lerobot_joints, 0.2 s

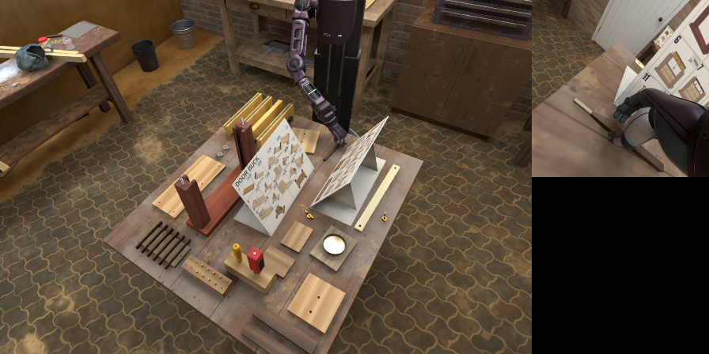R joints 57 0 -87 49 77 -36 -24, 520 137 19, 0 0 -100, 38 93 0, 22, tips 12 22 104, 20 56 106, 5 57 105, -8 33 55, -18 32 49. Torso joints 741. Base. Camera 1757 262 1232, -59 -26 -77, -32 95 -8
{"j1.pos": 56.6, "j2.pos": 0.4, "j3.pos": -87.4, "j4.pos": 49.4, "j5.pos": 77.2, "j6.pos": -35.6, "j7.pos": -24.2, "grip.pos": 27, "thumb_x.pos": 12.3, "thumb_y.pos": 22.2, "thumb_z.pos": 104.4, "index_x.pos": 20.1, "index_y.pos": 56.4, "index_z.pos": 105.6, "middle_x.pos": 5.1, "middle_y.pos": 56.6, "middle_z.pos": 105.1, "ring_x.pos": -8.0, "ring_y.pos": 33.5, "ring_z.pos": 55.2, "little_x.pos": -17.6, "little_y.pos": 32.0, "little_z.pos": 49.1, "t1.pos": 741.2, "forward.pos": 0.0, "left.pos": 0.0, "turn_left.pos": 0.0}

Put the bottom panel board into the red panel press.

{"j1.pos": 59.9, "j2.pos": 8.0, "j3.pos": -90.2, "j4.pos": 61.9, "j5.pos": 75.1, "j6.pos": -36.7, "j7.pos": -16.1, "grip.pos": 27, "thumb_x.pos": 12.5, "thumb_y.pos": 22.0, "thumb_z.pos": 104.4, "index_x.pos": 20.1, "index_y.pos": 56.5, "index_z.pos": 105.6, "middle_x.pos": 5.1, "middle_y.pos": 56.5, "middle_z.pos": 105.2, "ring_x.pos": -8.0, "ring_y.pos": 33.6, "ring_z.pos": 54.8, "little_x.pos": -17.6, "little_y.pos": 32.9, "little_z.pos": 50.1, "t1.pos": 741.2, "forward.pos": -0.1, "left.pos": -0.2, "turn_left.pos": 0.0}
